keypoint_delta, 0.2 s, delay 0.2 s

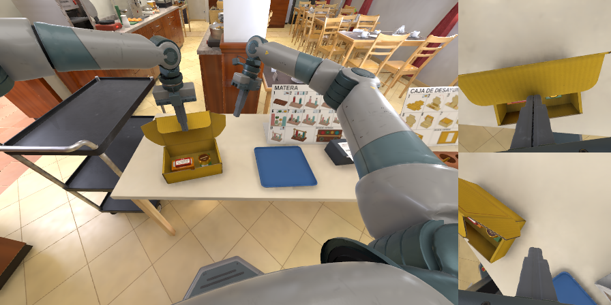R 36 411 608, -27 94 -21, 73 34 59, 0. L -176 392 486, 0 100 0, 97 0 23, 0. Base. Head -15 48. Camera 607, 0 74 67, 100 0 0

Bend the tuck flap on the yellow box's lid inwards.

R500501501497498496503501501 L459506454526497499515501502 B500500500 E501500
